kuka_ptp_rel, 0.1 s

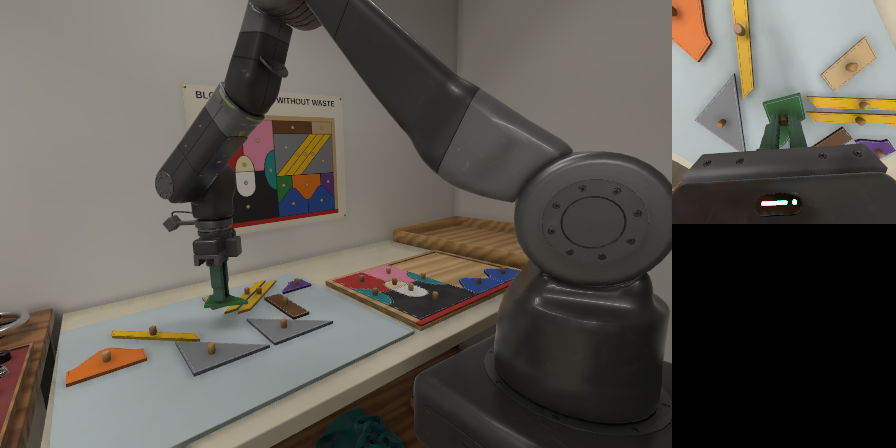R joints -29 54 73 0 52 -26, 596 229 875, 0 1 -100, 82 -57 0, 12. Torso joints 487. Base. Camera -90 387 1128, 83 -53 -18, -55 -84 -4

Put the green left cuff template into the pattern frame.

PTP_REL {A1 2.25, A2 -1.20, A3 2.77, A4 -0.18, A5 -1.25, A6 1.32}
GRIP(0.0)
